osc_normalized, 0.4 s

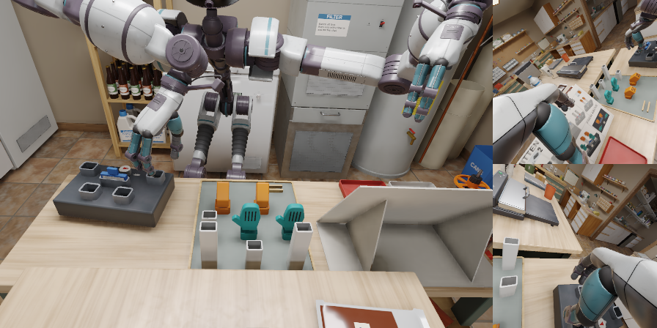R 733 -7 184, 0 -2 -100, 84 -54 2, 59, tips 21 18 153, 34 98 155, 9 98 154. L 621 573 354, 1 0 -100, -91 42 0, 119, tips 22 14 152, 30 -130 154, 6 -130 154. Base. Camera 1287 248 608, -80 -7 -59, -12 99 5

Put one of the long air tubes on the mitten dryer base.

[0.429, 0.455, 0.070, -0.001, 0.011, 0.534, 0.01, 0.000, 0.000, 0.000, 0.000, 0.000, 0.000, 0.000, 0.000, 0.000, 0.000, 0.000, 0.000, 0.000, 0.000, 0.000, -1.00, 0.000, 0.000, 0.000, 0.000, 0.000, 0.000, 0.000, 0.000, 0.000, 0.000, 0.000, 0.000]
